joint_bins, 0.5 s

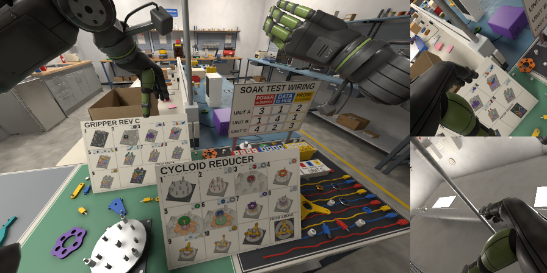R joints 106 56 -76 109 18 -9 -14, 552 -125 1432, 90 12 41, -17 98 8, 96, tips 15 -12 123, 21 106 124, 4 106 125, -13 107 122, -28 104 102. L joints 128 49 -84 104 92 -96 55, 448 204 1264, 0 0 -100, -100 0 0, 96, tips 15 12 123, 21 -106 124, 4 -106 125, -13 -107 122, -28 -104 102. Torso joints 424. Base. Head 9 35. Camera 109 14 1410, 80 13 -58, 16 -99 0

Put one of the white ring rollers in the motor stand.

138 144 129 145 209 11 229 255 128 128 128 128 128 128 128 128 128 128 128 128 128 128 128 128 128 128 128 128 128 128 255 128 128 128 128 128 128 128 128 128 128 128 128 128 128 128 128 128 128 128 128 128
